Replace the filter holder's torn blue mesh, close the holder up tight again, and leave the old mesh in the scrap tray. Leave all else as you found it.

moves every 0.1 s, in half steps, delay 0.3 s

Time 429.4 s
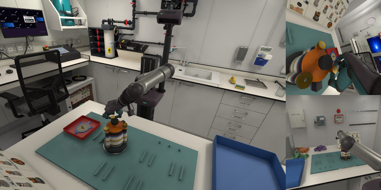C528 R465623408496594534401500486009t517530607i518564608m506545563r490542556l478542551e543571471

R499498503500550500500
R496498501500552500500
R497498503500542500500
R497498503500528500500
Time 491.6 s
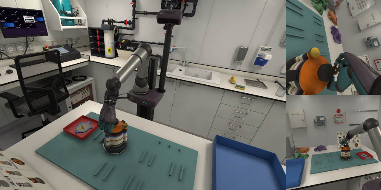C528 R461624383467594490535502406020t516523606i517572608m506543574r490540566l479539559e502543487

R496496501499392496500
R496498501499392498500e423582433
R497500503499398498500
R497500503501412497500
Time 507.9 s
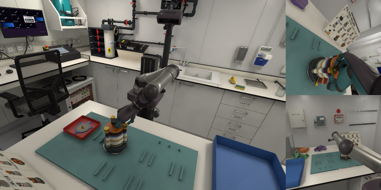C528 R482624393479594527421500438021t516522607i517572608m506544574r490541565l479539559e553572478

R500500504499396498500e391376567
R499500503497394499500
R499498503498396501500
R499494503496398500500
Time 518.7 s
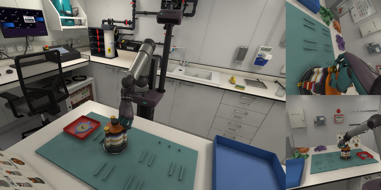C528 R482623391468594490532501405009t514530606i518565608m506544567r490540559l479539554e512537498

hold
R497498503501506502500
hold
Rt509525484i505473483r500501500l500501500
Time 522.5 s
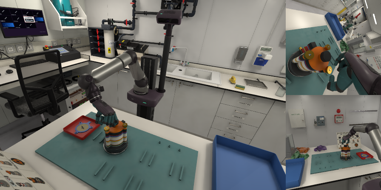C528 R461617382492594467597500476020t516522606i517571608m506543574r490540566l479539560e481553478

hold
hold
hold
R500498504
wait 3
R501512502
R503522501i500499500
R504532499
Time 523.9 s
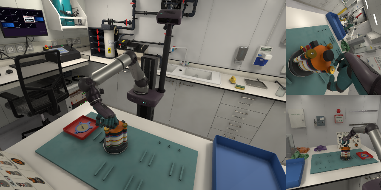C528 R461621382492594467597500476020t516522606i517571608m506543574r490540566l479539560e480554477

Rt501506500i500494500
Rt501512500i501488500
hold
Ri500500499
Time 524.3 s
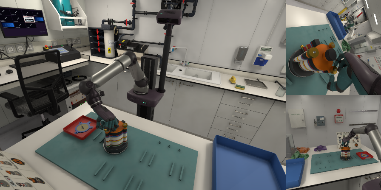C528 R461624381492594467597500476020t516522606i517570608m506543574r490540566l479539560e480555476

Rt501505496i502491494m500500499r500500499l500500499
Rt502515491i504481488m500500497r500500497l500500497
R501498502500502500500t503522486i506474482l501500497
R500498504500516500500i505476484m500500497r500500497
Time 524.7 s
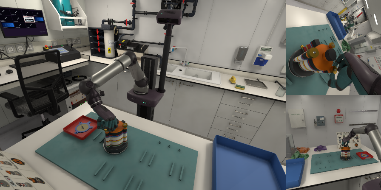C528 R461624381492594467597500476010t517529607i517565609m506543574r490540566l479539560e480555476

R498496507500532500500t503526486i505474483m500500497r500500497l501501497
R498496507500544500500m500500497
R500496506498548501500m500500497r500500497
R500496504498550501500t505525485m500500497r500501497l500500498
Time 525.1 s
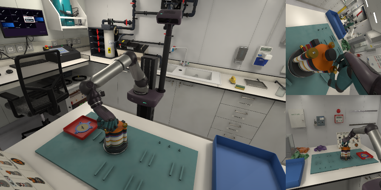C528 R461624381491594468596500472009t517529606i518563607m506543570r490540562l479539557e481555476

R500496504498550501500
R499496503500552500500m500500497r500501497l500500498
R499496503501550502500
R499496503501536502500
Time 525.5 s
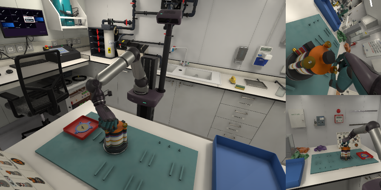C528 R461624382483594471586500449009t513530607i519563608m506543566r490541559l479540554e485549481

Rt510525484i505475484m500501499r499501499l500501499
R500494506498508501500
Rt510524485i505477486m500501499
Rt510523485i505477486m500501499r500501499l500501499
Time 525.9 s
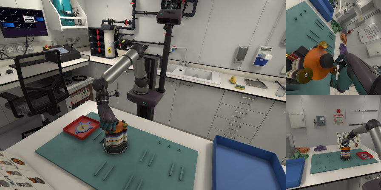C528 R461624381476594476571500429008t512530607i519562607m507543564r490541557l479540552e491546484

Ri505478487
Rt505512494i502487494
Rt499500500i500499500m500499501r500499501l500499501
Rt500498500i500501500
Rt500495500i500503499
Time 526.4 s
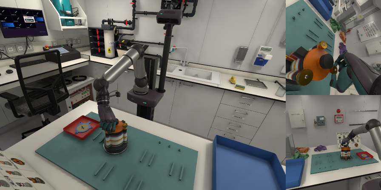C528 R461624382476594476570500428008t512530607i518562608m506545563r490543556l478542551e492545485

Rt502492499i500507499m500500503r500499502l501500502
Rt504491499i499508499m500500506l501499504
Rt504496499i499506500m500500506r500499505l501499503
R499500503t503500499i499502500m500500506l501498503
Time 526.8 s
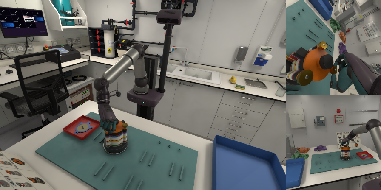C528 R461624382475594476569500428013t511527608i518566608m506544564r490541557l478541552e492545485

Rt502502499i500499500m500500505l501499503
Rr500500502
Rt501501500r500500502l500500502
Rm500500501r500500502
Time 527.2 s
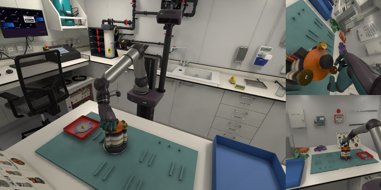C528 R461624382475594476569500428022t515521606i517572608m506544571r490540562l479539556e492545485

Rr500500502l500500502
Rr500500502
R499488503
R499472503e511498500
R500452511500512500500e523488515
R504438522500530500500
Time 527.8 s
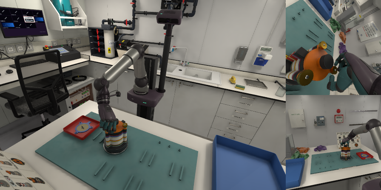C528 R461624382475594476569500428020t516523606i517571607m506544574r490540565l479539559e492545485

R507442540500554500500
R509460559500580500500
R511480569500596500500
R510492573500602500500e612482554
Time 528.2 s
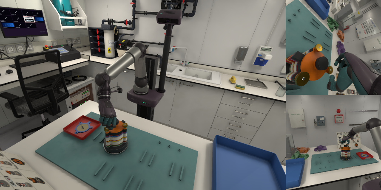C528 R461617384473594479562500422020t516523606i517571607m506544574r490540566l479539560e495543487

R510496571498602501500e626500534
R508498572499602503500e642522515
R505498571499602503500e651542497
R503508554499578503500
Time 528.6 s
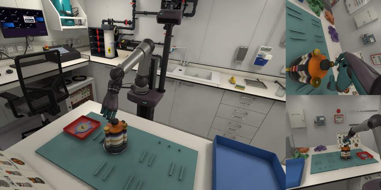C528 R462614395467594496515501401020t516523606i517571607m506544574r490540566l479539560e509537498

R502522533499548503500
R499526515
hold
hold
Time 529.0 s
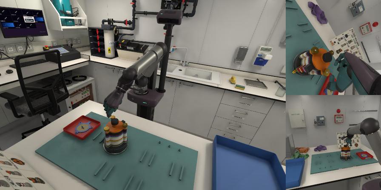C528 R464615405469594512465500406020t516523606i517571607m506544574r490540566l479539560e531542499

hold
R500498504
hold
hold
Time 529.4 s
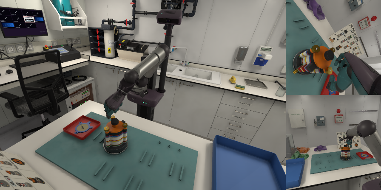C528 R464618407469594514460500409020t516523606i517571607m506544574r490540566l479539560e535544497

hold
R497510503
R497522503
R495532504501500502500
R496532506
R496522506
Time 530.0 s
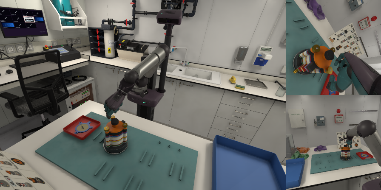C528 R464618407469594514460500408020t516523606i517571607m506544574r490540566l479539560e535544497

hold
hold
Rt501506500i501494500
R499500503t501512500i501488500
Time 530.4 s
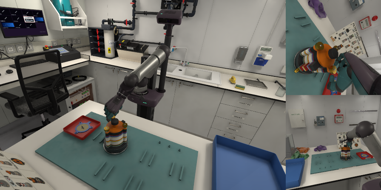C528 R463623407468594514460500408020t516523606i517571607m506544574r490540566l479539560e535545495

Ri501488500
Rt500506500i500501500
Rt501505496i502491494m500500499r500500499l500501499
Rt502515491i504482488m500500497r500500497l501500498
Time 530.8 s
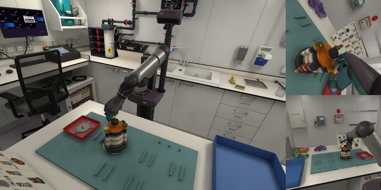C528 R463623407468594514460500408011t517529607i517565608m506544574r490540566l479539560e535545495

R499500503500502500500t503522486i506475483l501500497
R501498502500516500500i505476485m500500497r500500497l501500497
R503498503500530500500t504525486i506475485m500500497r500500497
R503498503500542500500m500500497r500500497l500500497
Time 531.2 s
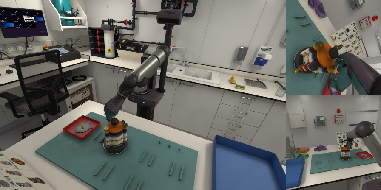C528 R463624407468594514460500409009t517529606i518564607m507544572r490540564l479539558e535546495

R503498501500548500500i506474484m500500497r500500497
R503498501500550500500t503525485m500500497r500501497l500501498
R503498501500550500500
R503498501500550500500i506474483m500500497r500501498l500501498
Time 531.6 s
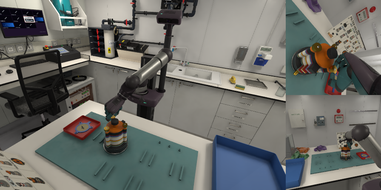C528 R463623407471594519445500416009t518530606i518564607m507544568r490540560l479539555e540550492

R500500500500552500500
R500500500500552500500
R500500500500552500500m500501498r499501499l500501499e509560450
R500500500500550500500
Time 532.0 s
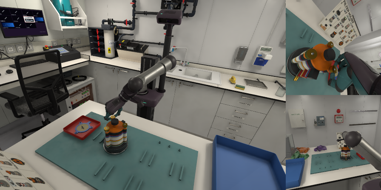C528 R463623408478594526424500435009t517530607i518564608m507544565r490541558l479540552e547559485

R500500500502550499500
R500498500502550499500r500502499l500501499
R500498500502550499500
R500498500500550500500
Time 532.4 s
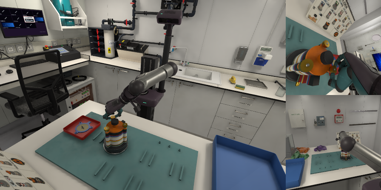C528 R464623408486594531409499459009t517530607i518564608m507545563r490542557l478541551e549569477

R500498500500552500500
R497498499500552500500
R497498499499552498500
R497498499499550498500
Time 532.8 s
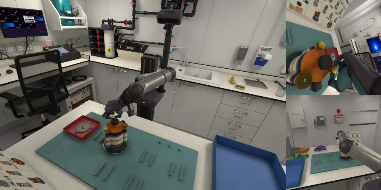C528 R464623408495594534401499486009t517530607i518564608m507545563r490543556l478542551e546575470

R498498501499550498500
R498498501501550497500e445530461
R497498499501548497500
R497498499501536497500
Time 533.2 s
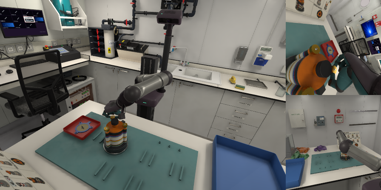C528 R465623408504594534401499515009t516530607i518563608m507545563r490543556l478542550e540580464

hold
Ri506475484
hold
hold
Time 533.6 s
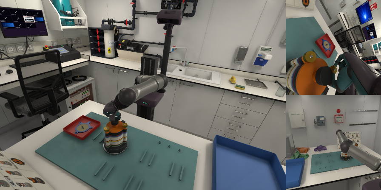C528 R465623408513594532408500538009t516530607i518564608m507545563r490543556l478542550e532584459

Rt503519489i504480489
Rt501507497i501492497
Rt500499500i500501500
R496500501t500496501i500503500
Rt500495500i500504499
Rt500492499i499507499m500499505r500498504l500498504
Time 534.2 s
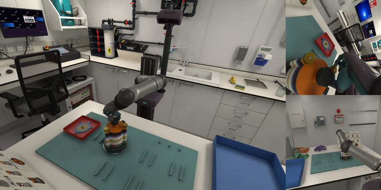C528 R465623408514594532408500540010t516530607i518564608m507545563r490543556l478542550e531584458

Rm500499506r500499503l500499503
Rt500497499i499503500m500500507r500498507l501498506
Rt501501500m500500506r500500504l501499502
Ri500499500m500500505r500499503l501498503
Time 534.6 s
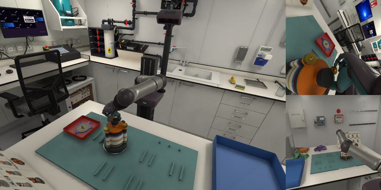C528 R465624408514594532408500540020t516523607i517570607m507544565r490542558l478541552e530584458

Rr500500502l501499503
Rm500500502r500500502
Rr500500502
Rr500500502l500500501
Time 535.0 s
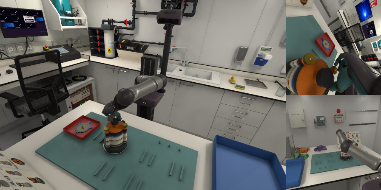C528 R465624408514594532408500540021t517522606i517572607m507544573r490541563l479539557e530584458

R499498503500496500500
R499498503500480500500r500499501
R499498503498460501500
R501498502498434501500
R501498502498414501500
R501498502501400502500e581448574
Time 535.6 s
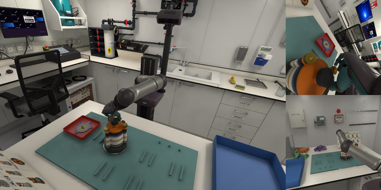C528 R465624408513594532407500537020t517523606i517571607m507544574r490541566l479538559e531584458

R499498503501394502500
R499498503501392502500
R500500504498392501500
R500500504498390501500
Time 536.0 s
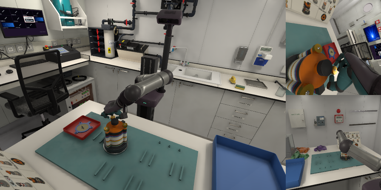C528 R465623407499594534400501496020t517523606i517571607m507544574r490540566l479538559e542577467

R500500506498394501500
R500500504498406501500
R500498504498424501500e430412569
R500498504496450501500
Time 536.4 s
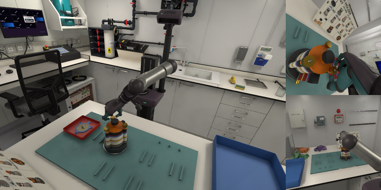C528 R464623407480594528421501439020t517523606i517571607m507544574r490540566l479538559e547563482

hold
R501498504498490501500
hold
hold
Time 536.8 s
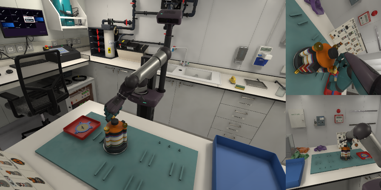C528 R463624407469594516456501410020t517523606i517571607m507544574r490540566l479538559e537547494

R497498503
Rt501512500i502488500
hold
Ri501490500
Rt500503498i500495497
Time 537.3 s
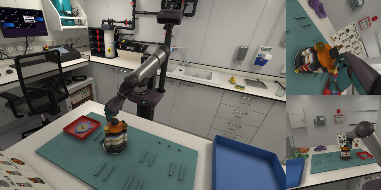C528 R463624407468594514460500408020t517523606i517571607m507544574r490540566l479538559e536546495

Rt501510493i503486491m500500497r500501498l500501498
Rt502520488i505477484r500500497l501500497
R500500504500508500500t503523487i506475483m500500497r500500497l501500497
R501498504500524500500t503525486i505474483m500500497r500500497l501501497
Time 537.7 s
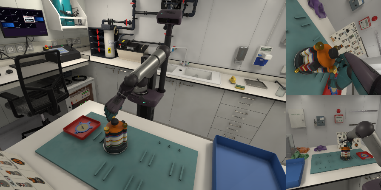C528 R463623407468594513460500408010t517529608i517565609m507544574r490540566l479538559e536546495

R503498503500538500500i505474483m500500497r500500497l501501497
R503498503500546500500m500500497r500500497
R503498501500550500500m500500497r500500497l500500498
R503498501500550500500
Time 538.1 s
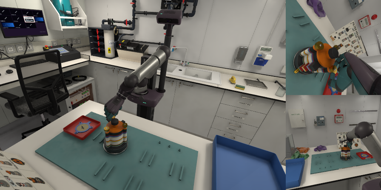C528 R463624407469594515456500410009t517530606i518564607m507544570r490540563l479539556e537547494

R503498501500552500500m500500497r500501497l500501498
R503498501500550500500
R501498502500552500500m500500497l500501499
R500498500500550500500m500501498r499501499
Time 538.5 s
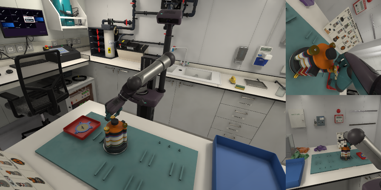C528 R463624407474594523434500425009t517530606i518564608m507544567r490540559l479540553e546557487

R500498500500552500500
R500498500500550500500r499501499l500501499
R500498500500552500500e488552451
R500498500502552499500
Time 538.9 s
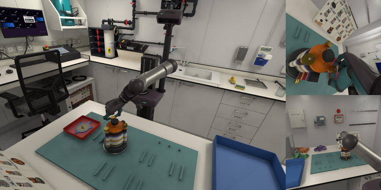C528 R464624408481594529416500447009t517530606i518564608m507544563r490541557l479541551e549566480

R500498500502552499500
R500498500500550500500
R500498500500550500500
R500498500500550500500
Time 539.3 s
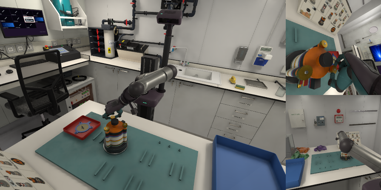C528 R464624408490594533404499473009t517530606i518564608m507545563r490542556l478542551e548574473

R498498501499552498500
R499498503499552498500t507525484r500501499
R499498503499552498500
R500498504501552497500
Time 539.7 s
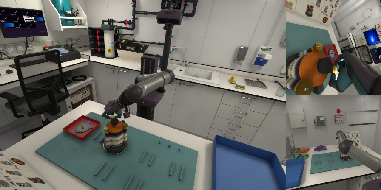C528 R465624408499594534400499500009t515530607i518564608m507545563r490542556l478542551e543579466

R500498504501544497500
hold
hold
R498496501499506498500i504475484
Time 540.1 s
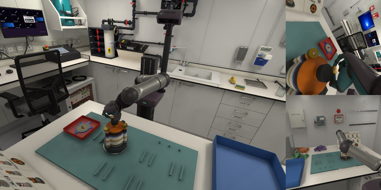C528 R465624408509594533404499528009t513530607i519563608m507545563r490543556l478542550e535583460

hold
Ri504476485
Rt507519490i503481490
Rt503507497i501493497
